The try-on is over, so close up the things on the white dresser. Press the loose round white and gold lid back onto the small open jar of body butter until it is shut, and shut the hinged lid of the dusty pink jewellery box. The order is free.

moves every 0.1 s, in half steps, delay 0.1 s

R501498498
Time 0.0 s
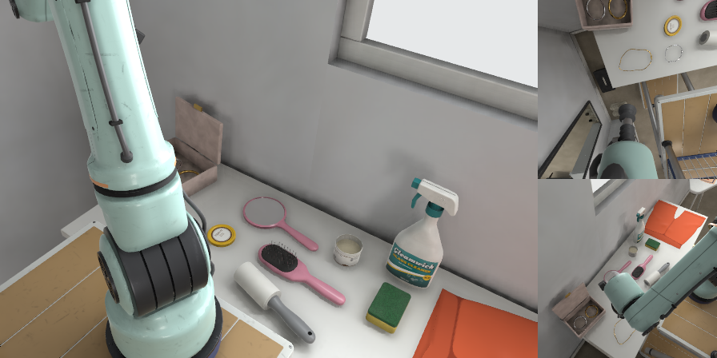C540 R425618439500600500584500445040e453518365

R504504506
R515512520503500499500
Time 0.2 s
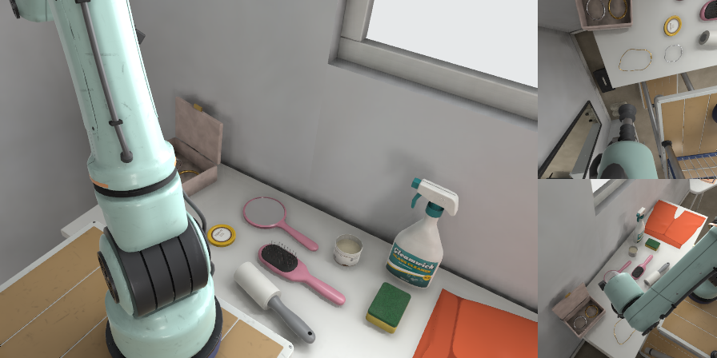C540 R426618440500600500584500445040e453518365

R527524538506500496500
R539536555506500494500
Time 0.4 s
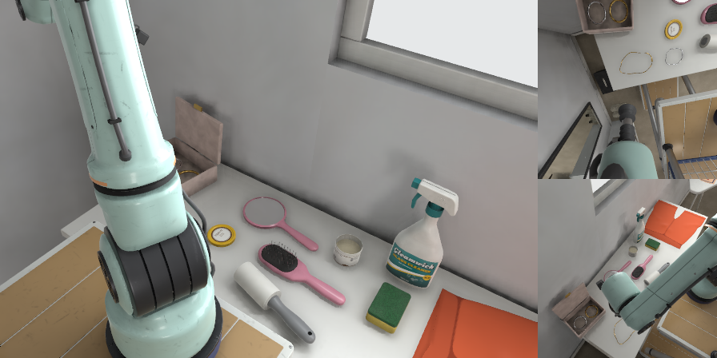C540 R428621444502600502584500445040e452519368

R546542566506500494500
R550546573508500494500
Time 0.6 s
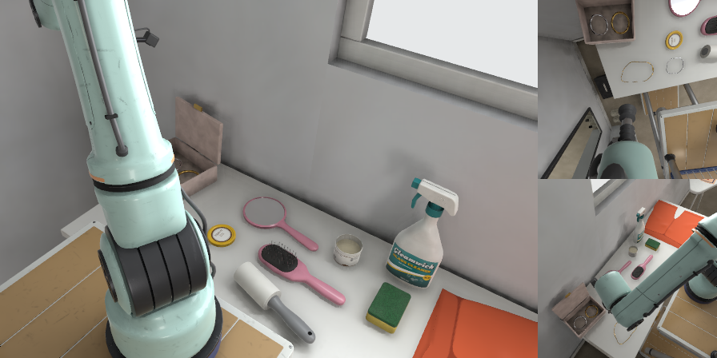C540 R434626451504600504584499445040e451522375

R553548576508500494500
R555548577509500492500
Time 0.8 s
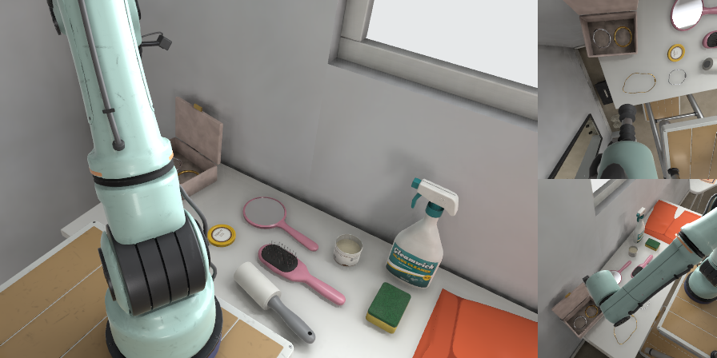C540 R439631460506600506583498445040e449526382

R553548576509500492500
R553548576508500494500
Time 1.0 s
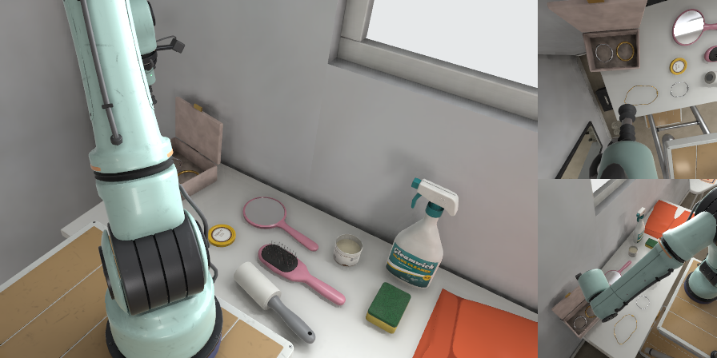C540 R445637469509599509583497445040e448530390

R552546572508500494500
R546542564508500494500
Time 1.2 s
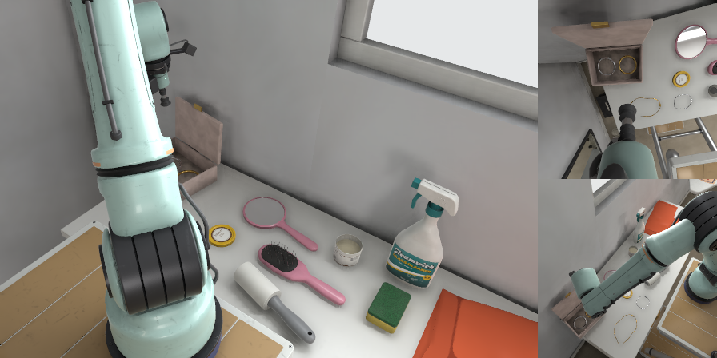C540 R451642477511599511583497445040e448535397

R536532550508500494500
R527520534
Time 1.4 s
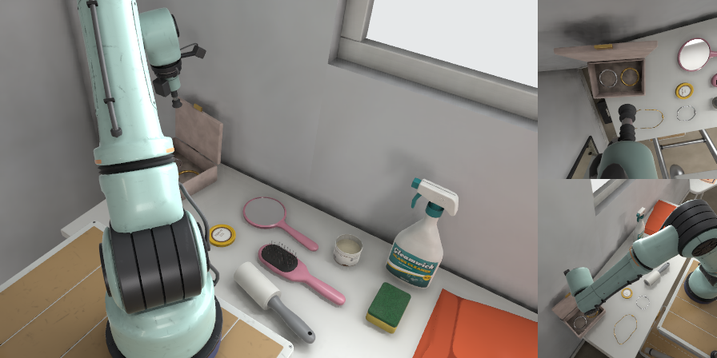C540 R456646483513598514583497445040e448539402

R513510519
hold
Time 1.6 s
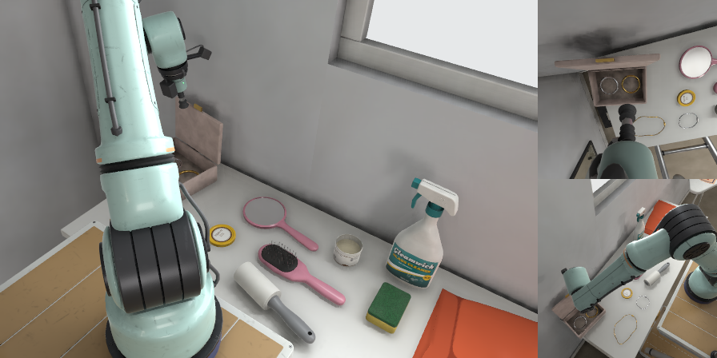C540 R457648486514598515583497445040e448540404

hold
hold
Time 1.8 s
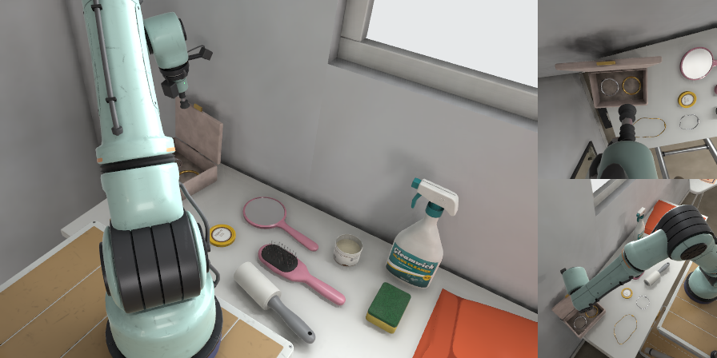C540 R457648486514598515583497445040e448541404

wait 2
R499496496
R500494494
R499496496
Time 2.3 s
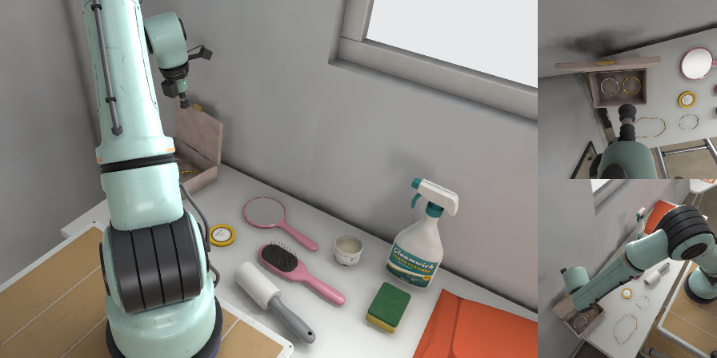C540 R457648485514598515583497445040e448540404

hold
hold
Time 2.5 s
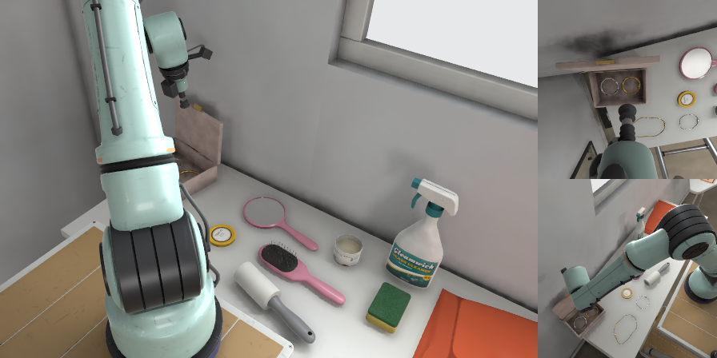C540 R457648485514598515583497445040e448540404

R511502510504500495500
R524510523509500492500
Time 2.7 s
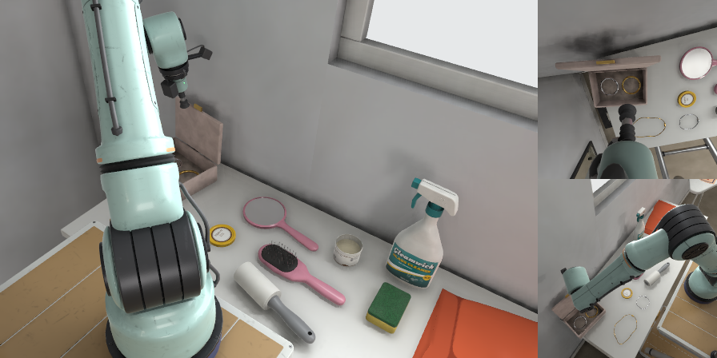C540 R458648486515598516583496445040e448541404

R536518537511500491500
R546522547515500488500
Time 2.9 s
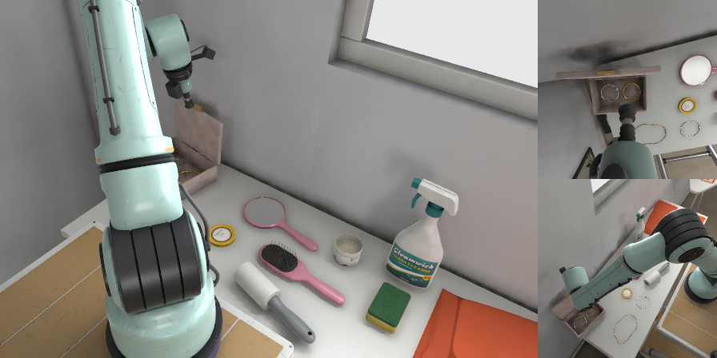C540 R462650490518596520583495444040e447543407

R550524552515500486500
R548526552515498486500
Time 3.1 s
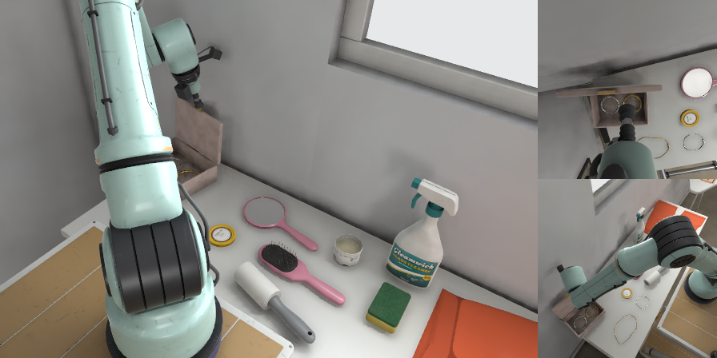C540 R468653496523594525583494444040e445548411

R536534537511500491500
R518542516506500496500
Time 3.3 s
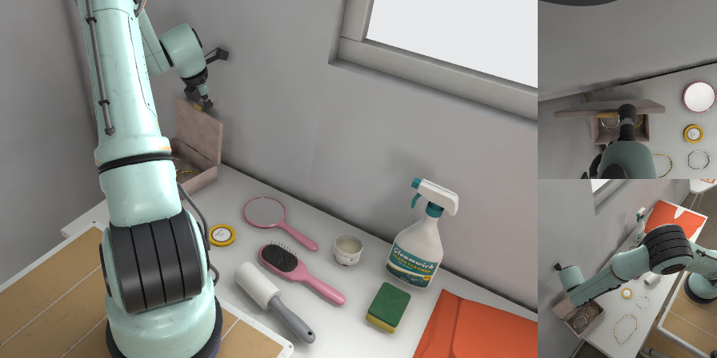C540 R472657501527592528583493444040e444552414

R502542501
R492536487
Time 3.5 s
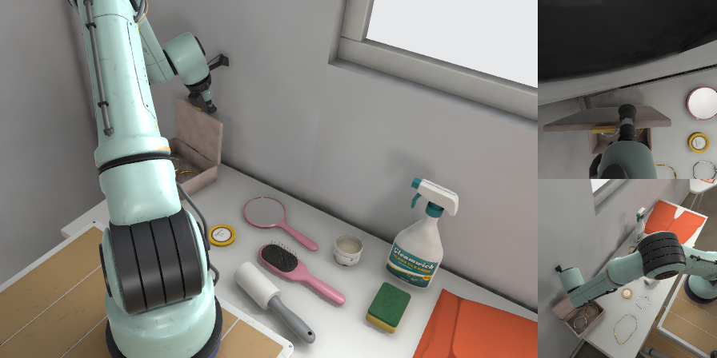C540 R473662502527592529583493444040e442556416

R475518468
R459502453499500504500
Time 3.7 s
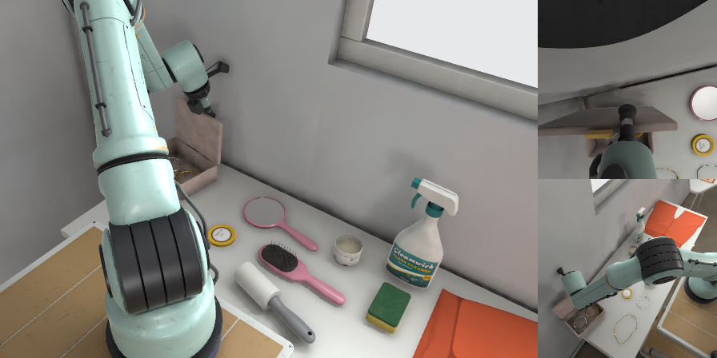C540 R470665499527592529583493444040e439556416

R452498446493500508500
R454504447485500512500
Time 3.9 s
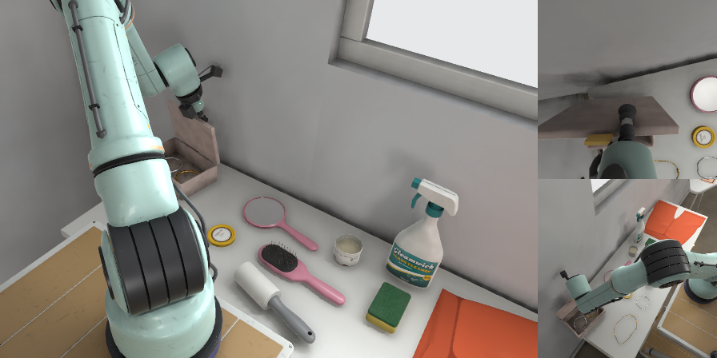C540 R465665493525593527583494444040e437554413

R452514446483500513500
R454522449485500514500
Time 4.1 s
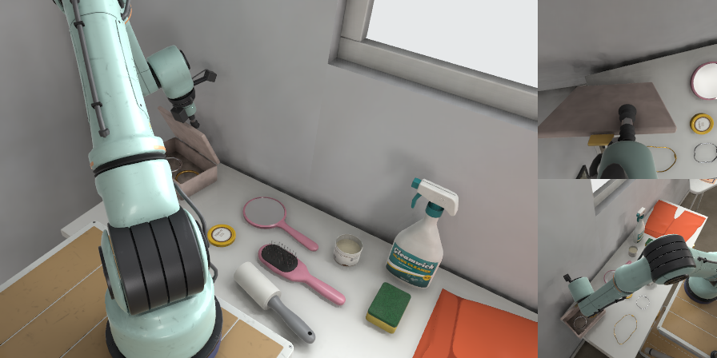C540 R460666488520596521583495445040e439551412

R459532453485500514500
R462540456484500516500
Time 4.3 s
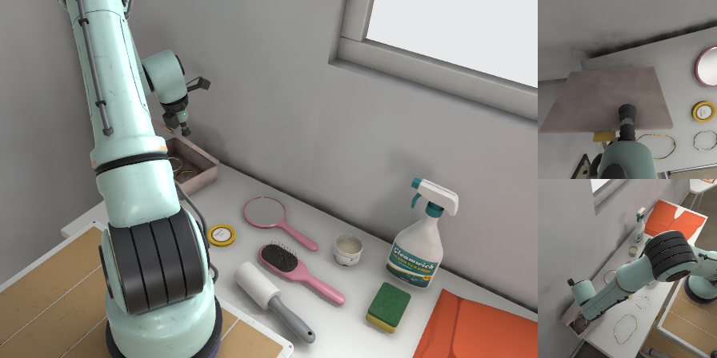C540 R455670483515598516583496445040e441551412

R466548462484500516500
R473554468485500514500
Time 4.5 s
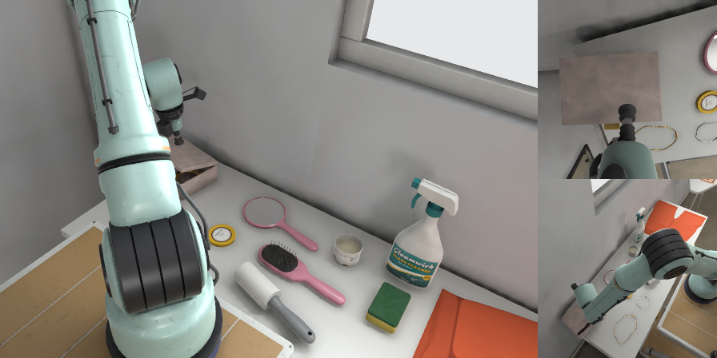C540 R451675478509599510584498445040e443553414

R479556474485500514500
R483556480485500512500
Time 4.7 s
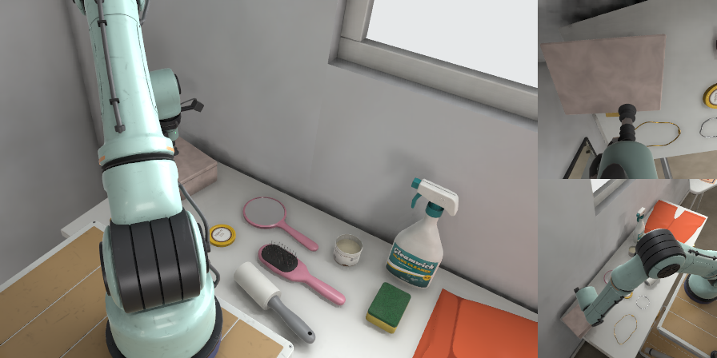C540 R449682476504600505584499445040e446556418

R490546486491500510500
R494532492
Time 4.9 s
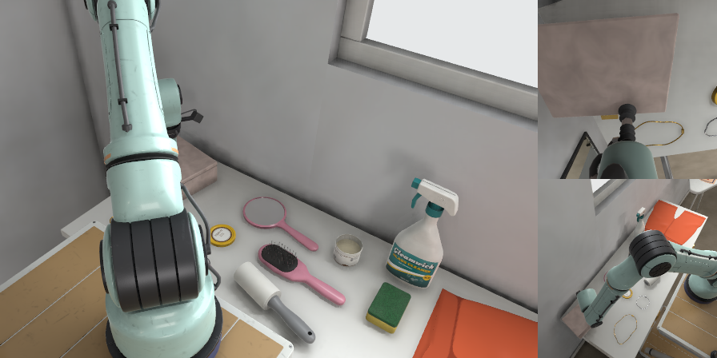C540 R447688474501600501584500445040e448560421

R499514496
R499502497
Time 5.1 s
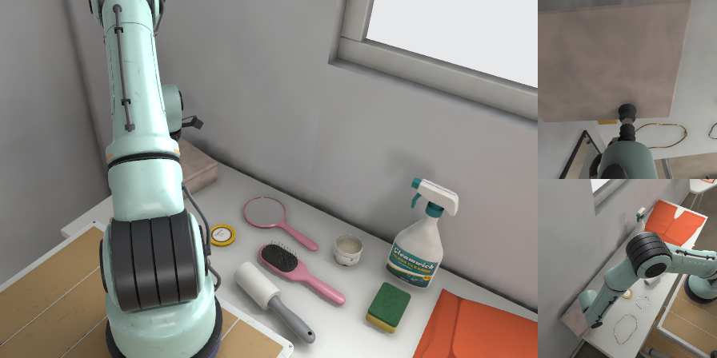C540 R447690474500600500584500445040e448561422

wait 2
R508486490
R518472478
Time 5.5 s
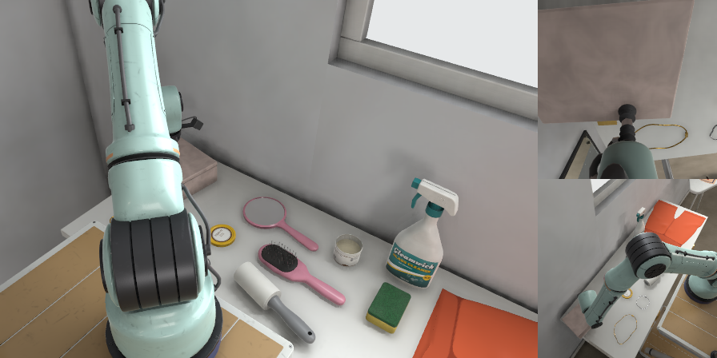C540 R447690474500600500584500445040e448560422

R532466462
R545470447
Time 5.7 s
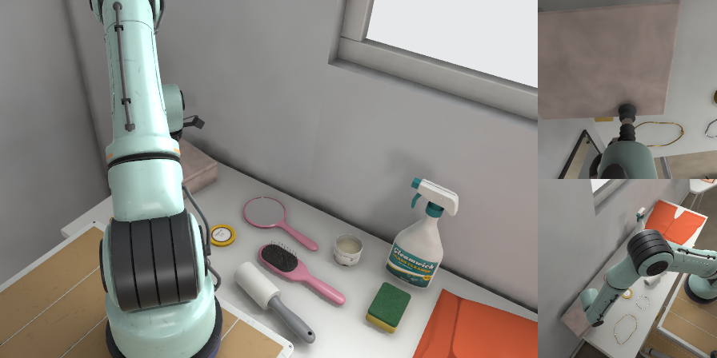C540 R450686471500600501584500445040e450556419

R558482433
R563496424
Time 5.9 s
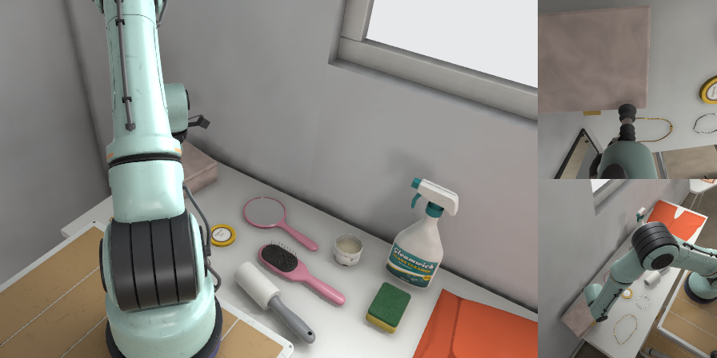C540 R455684465500600501584500445040e453552416

R564506422
R562514426
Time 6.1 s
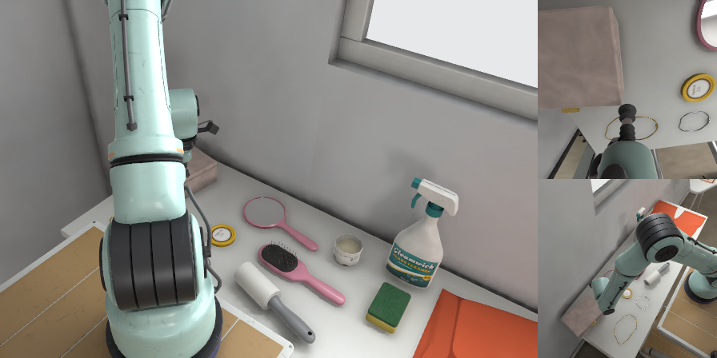C540 R462684456500600501584501445040e456549415

R558524433
R548526444
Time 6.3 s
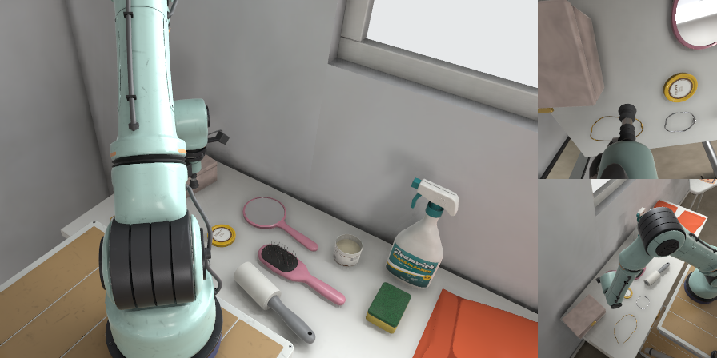C540 R469686448500600501584501445040e459549415

R535522459
R520514473
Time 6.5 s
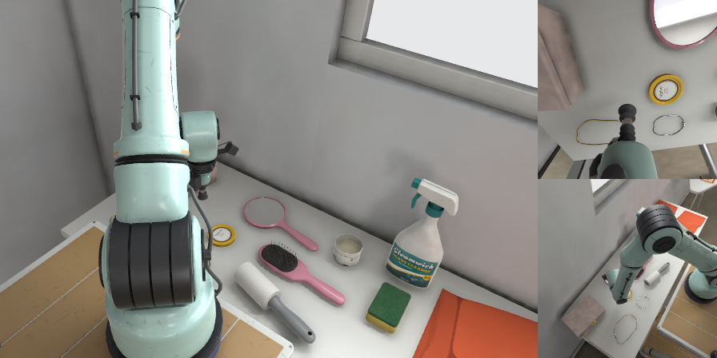C540 R474689443500600501584500445040e461550417

R509506486
hold
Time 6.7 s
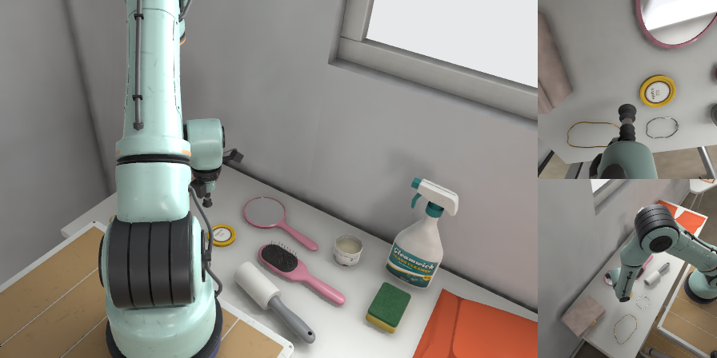C540 R476691441500600500584500445040e462551417

hold
hold
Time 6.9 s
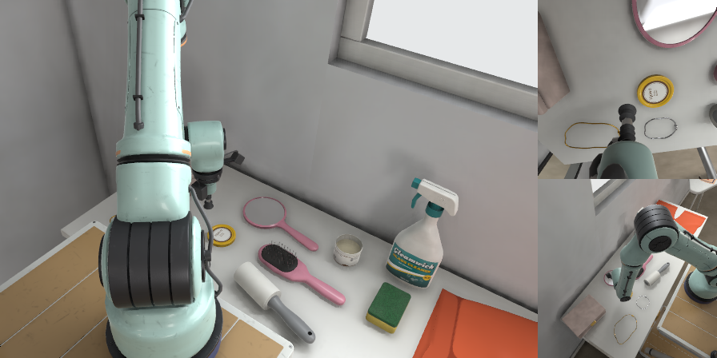C540 R476691441500600500584500445040e462551417

hold
hold
R500498500
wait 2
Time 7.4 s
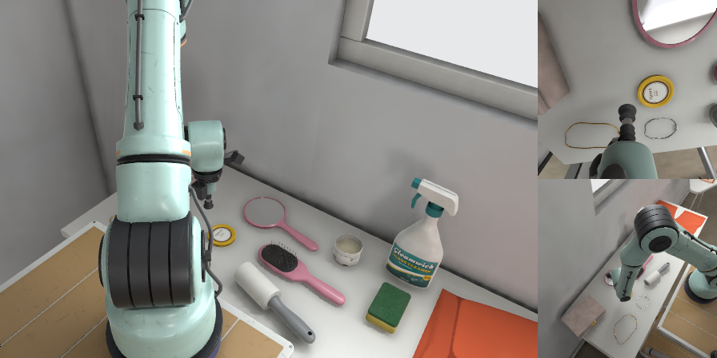C540 R476691441500600500584500445040e462551417

hold
R509508486
R520518473500500500460
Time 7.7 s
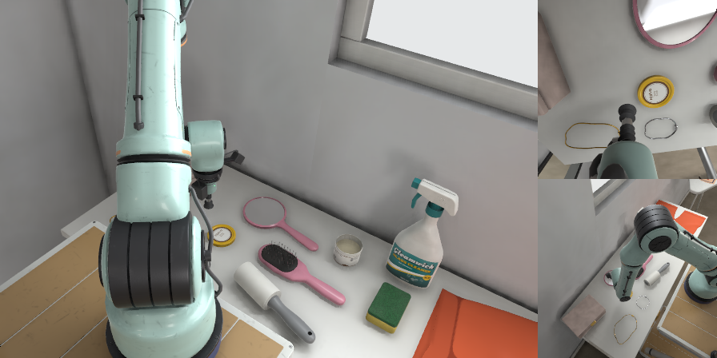C540 R476691441500600501584500445040e462552418

R532528460
R538538454
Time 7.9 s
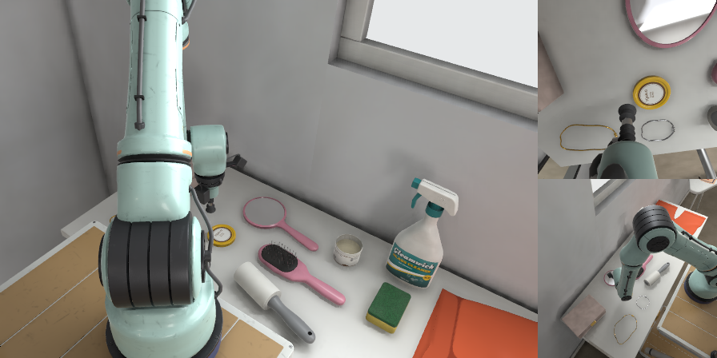C540 R479694437500600500584500445040e464554420

R529542463
R516540476
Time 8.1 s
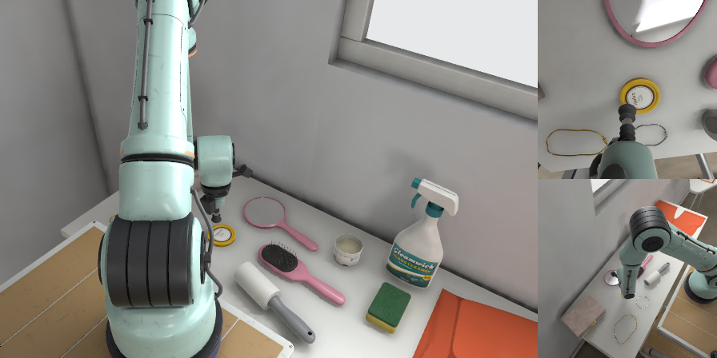C540 R483698432500600500584500445000e466558423

R508532488
R504524495
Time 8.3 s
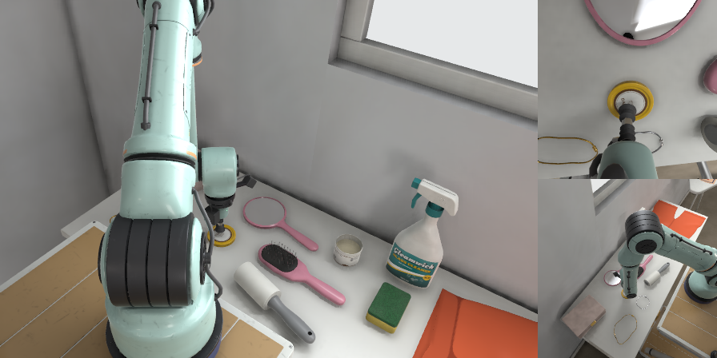C540 R484703430500600500584500445000e467562425

R501512498
R501502498
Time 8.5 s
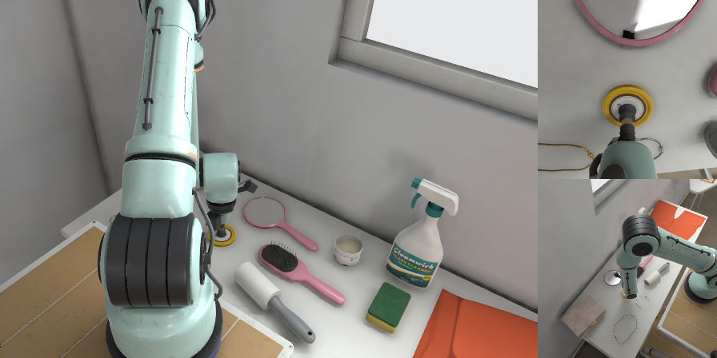C540 R484705430500600500584500445000e467563426

R501492498
R501476498
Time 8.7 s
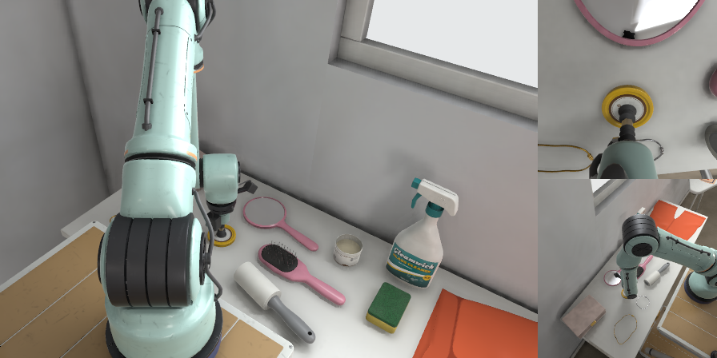C540 R485705430500600500584500445000e467562426

R503454497
R509442499
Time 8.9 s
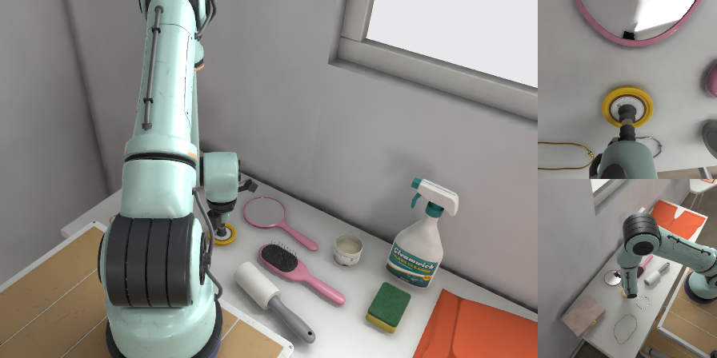C540 R485701430500600500584500445000e468558423

R516440497
R521446494
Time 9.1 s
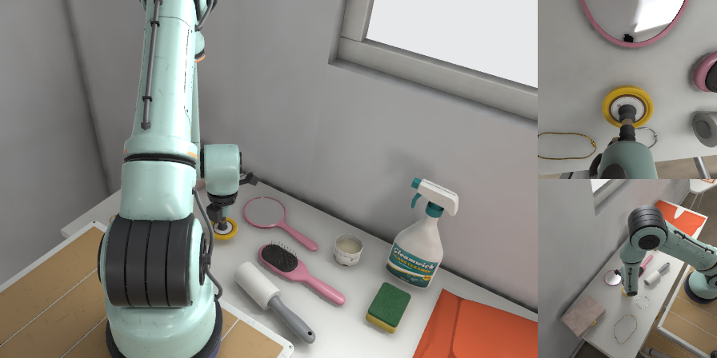C540 R486695430500600501584500445000e470552418

R516458495
R509472497
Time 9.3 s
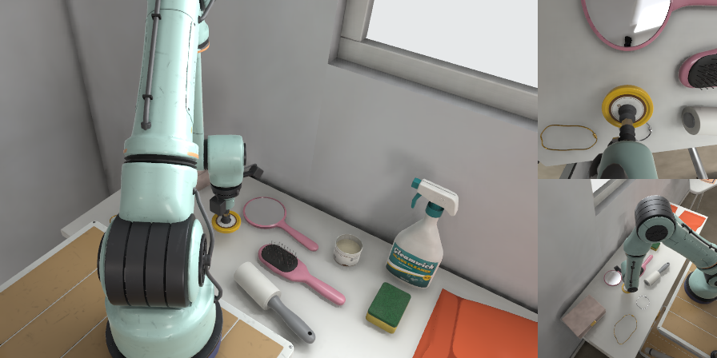C540 R488689430500600501584500445000e472547415

R504486499
hold
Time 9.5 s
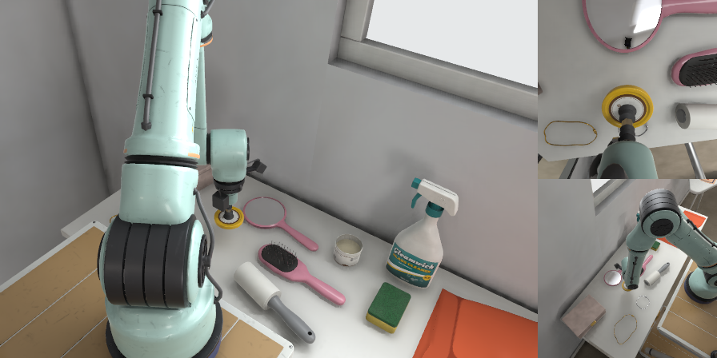C540 R489687429500600500584500445000e473546414

hold
hold
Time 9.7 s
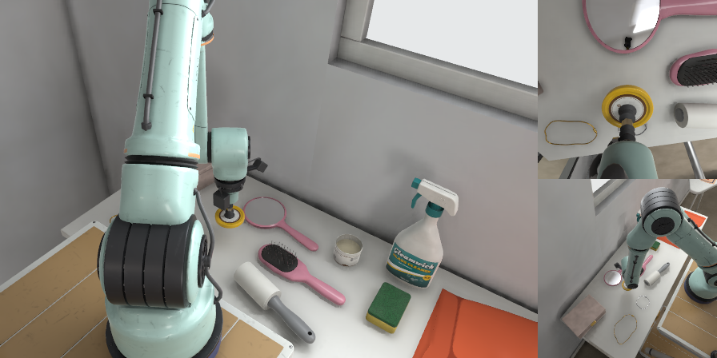C540 R489687429500600500584500445000e473546414

R513488498
R528478499
R548472501
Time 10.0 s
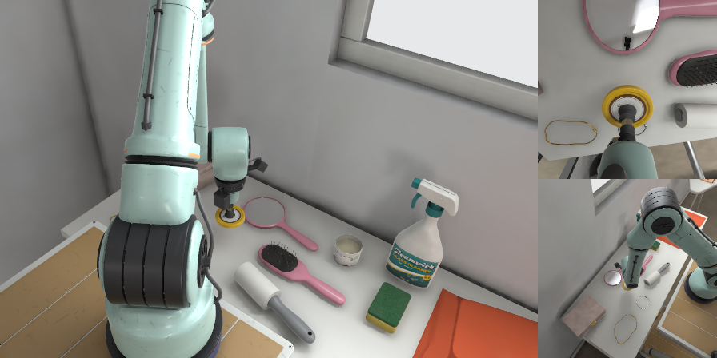C540 R491685429500600500584500445000e475544412

R566472503
R582478502
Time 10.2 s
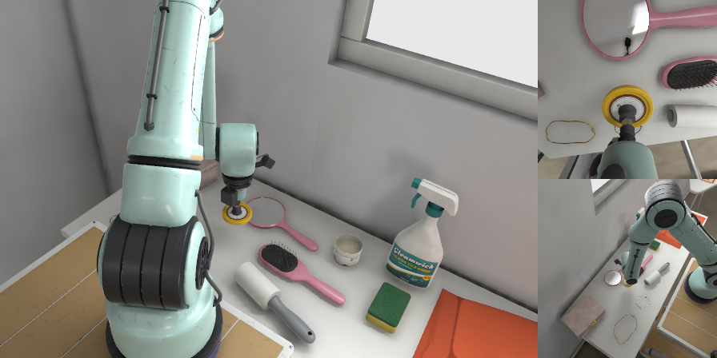C540 R497682430500600500584500445000e482542409

R592488501
R596494502e582504481
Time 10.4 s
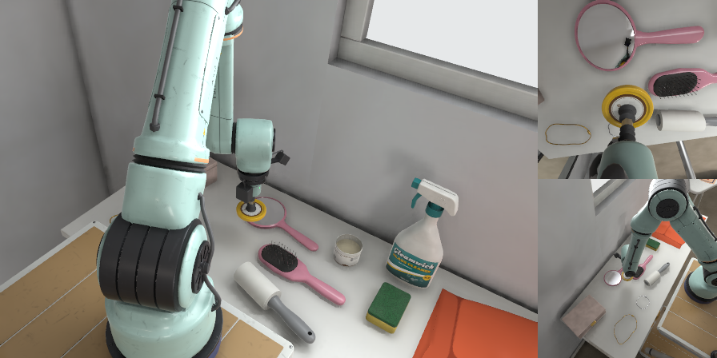C540 R507681430500600500584500445000e490542407

R596498502e582508481
R596498502
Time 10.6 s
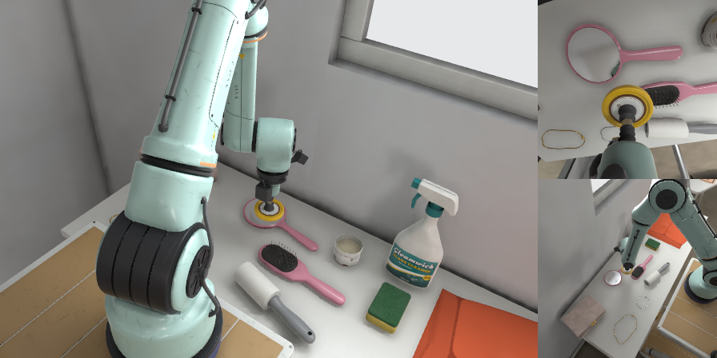C540 R518680430500600500584500445000e499542404

R596498502
R586498501
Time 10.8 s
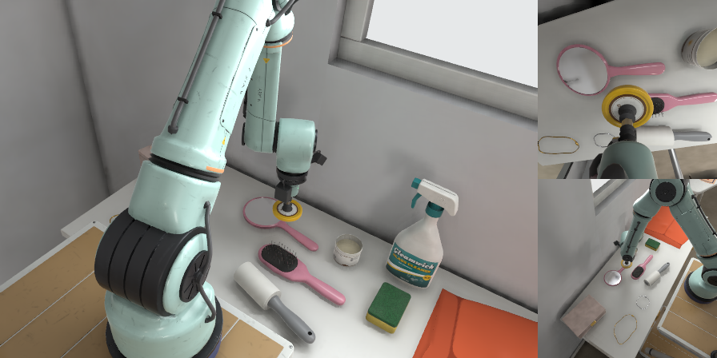C540 R528680431500600500584500445000e507544402

R573500501
R552500502
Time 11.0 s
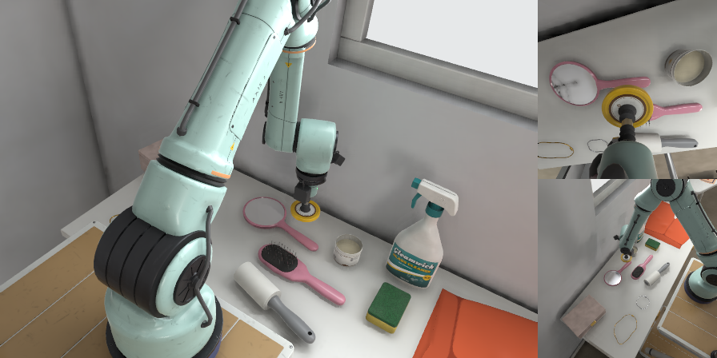C540 R537680431500600500584500445000e513545400

R534498501
R515498499
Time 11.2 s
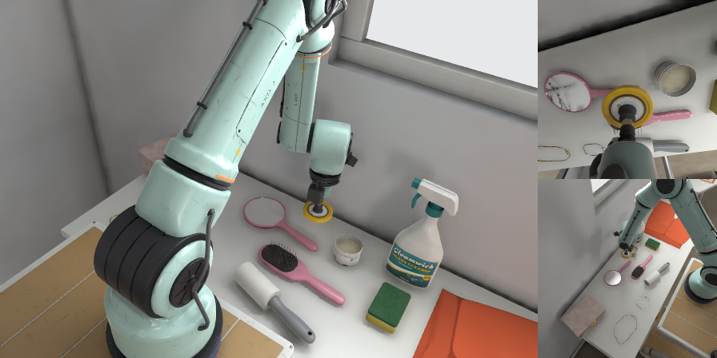C540 R543681431500600500584500445000e516546399

R504498499
hold
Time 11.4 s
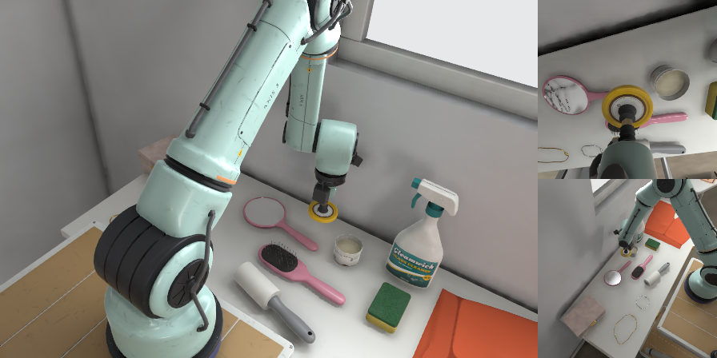C540 R544681431500600500584500445000e517546399

hold
R511504487
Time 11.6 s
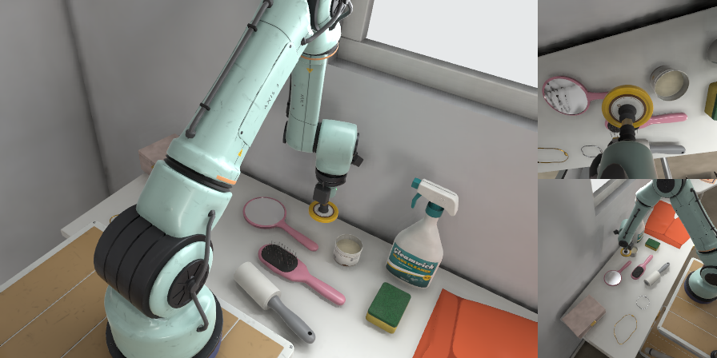C540 R544680431500600500584500445000e517546399

R527510475
R542516463
